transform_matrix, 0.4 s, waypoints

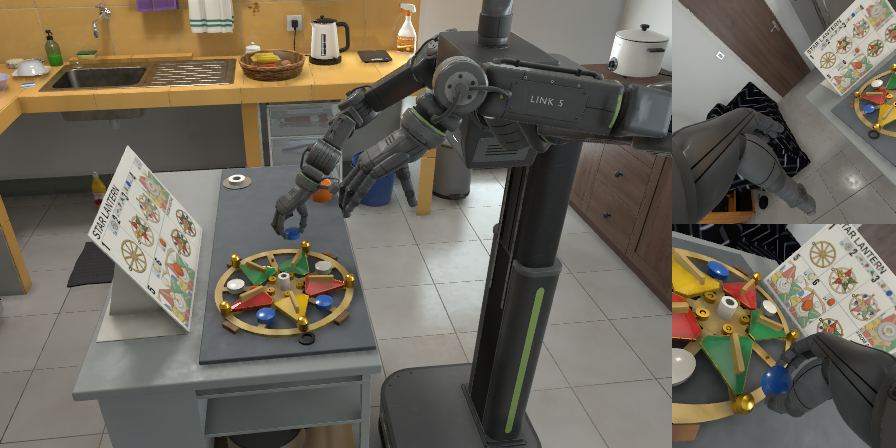R 481 -51 83, -1 0 -100, 94 33 -1, 31, tips 13 17 104, 21 61 105, 5 61 105, -9 36 47, -18 35 43. L 358 432 426, 0 0 -100, -100 0 0, 81, tips 13 10 103, 18 -89 104, 3 -90 105, -11 -90 102, -24 -88 86. Base. Camera 496 1140 830, -9 -85 -52, -99 11 0
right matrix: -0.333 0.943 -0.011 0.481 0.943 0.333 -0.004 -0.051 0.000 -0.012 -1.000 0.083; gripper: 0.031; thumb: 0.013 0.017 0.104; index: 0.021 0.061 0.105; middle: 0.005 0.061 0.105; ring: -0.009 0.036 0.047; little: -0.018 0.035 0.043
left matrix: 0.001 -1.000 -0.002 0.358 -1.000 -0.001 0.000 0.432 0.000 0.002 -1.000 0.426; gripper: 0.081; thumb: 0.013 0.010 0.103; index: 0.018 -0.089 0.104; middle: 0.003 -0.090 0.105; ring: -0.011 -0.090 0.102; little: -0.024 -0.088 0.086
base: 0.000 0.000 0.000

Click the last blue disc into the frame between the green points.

right matrix: -0.333 0.943 -0.004 0.533 0.943 0.333 -0.001 -0.016 0.000 -0.004 -1.000 0.049; gripper: 0.017; thumb: 0.015 0.038 0.098; index: 0.019 0.049 0.102; middle: 0.005 0.050 0.101; ring: -0.008 0.035 0.047
left matrix: 0.001 -1.000 -0.002 0.358 -1.000 -0.001 -0.001 0.432 0.001 0.002 -1.000 0.426
